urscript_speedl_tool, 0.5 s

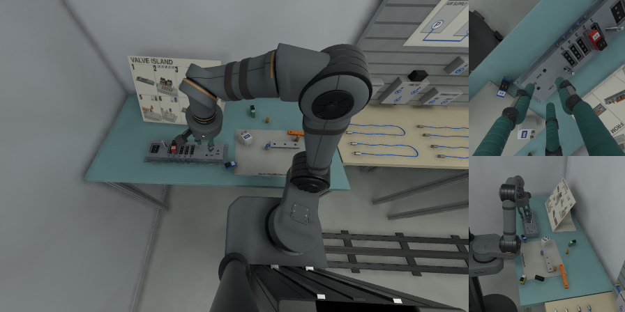R -106 500 341, -13 97 20, -99 -14 2, 43. Base. Camera 645, 0 87 49, 100 0 0

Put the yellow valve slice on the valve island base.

speedl(in_tool([0.056, -0.273, -0.049, 0.21, 0.29, -0.01]), a=5)
rq_move(162)
set_base([0.000, 0.000, 0.000])
